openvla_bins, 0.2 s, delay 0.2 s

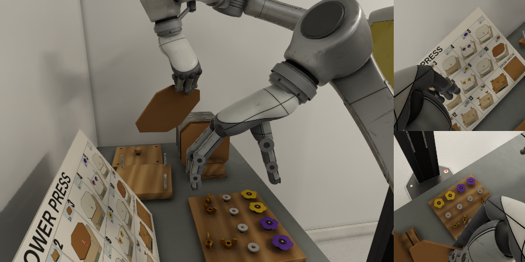R -31 -112 674, -10 57 82, 54 72 -43, 0, tips 17 44 134, 18 58 135, 7 49 68, -11 47 60. L 61 69 401, -1 94 33, 100 0 5, 104, tips 9 10 133, 25 -112 135, 6 -113 135, -11 -113 131. Base. Camera 454, 2 -94 -33

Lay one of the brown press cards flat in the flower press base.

120 146 142 141 103 138 0 128 128 128 128 128 128 128 128 128 128 128 128 128 128 128 128 128 128 255 128 128 128 128 128 128 128 128 128 128 128 128 128 128 128
